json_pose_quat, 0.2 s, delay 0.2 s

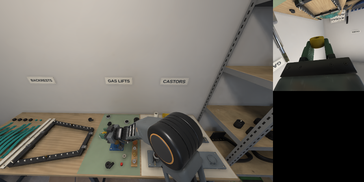R 404 385 241, 26 89 -37, -96 28 0, 33. Base. Camera 31 168 766, 87 2 -49, 2 -100 0
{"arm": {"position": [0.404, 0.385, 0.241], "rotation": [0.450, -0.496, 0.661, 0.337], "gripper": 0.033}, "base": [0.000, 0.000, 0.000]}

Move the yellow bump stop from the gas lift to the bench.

{"arm": {"position": [0.390, 0.442, 0.165], "rotation": [0.446, -0.505, 0.655, 0.342], "gripper": 0.000}}
